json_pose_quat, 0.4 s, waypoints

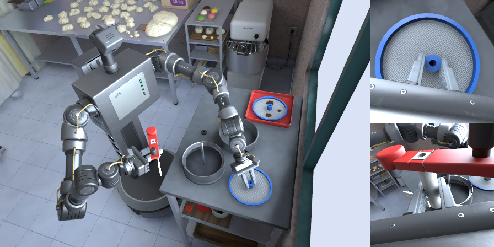R 467 -152 273, 16 96 -21, 99 -17 0, 23. L 782 64 24, 52 -24 -82, -42 -91 0, 27. Camera 1002 -468 1066, -50 45 -74, 76 64 -11
{"right": {"position": [0.467, -0.152, 0.273], "rotation": [0.406, -0.595, -0.501, -0.480], "gripper": 0.023}, "left": {"position": [0.782, 0.064, 0.024], "rotation": [0.063, 0.932, -0.203, 0.293], "gripper": 0.027}}

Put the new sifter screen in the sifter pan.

{"right": {"gripper": 0.011}, "left": {"position": [0.725, 0.066, 0.171], "rotation": [0.076, 0.921, -0.247, 0.292], "gripper": 0.015}}
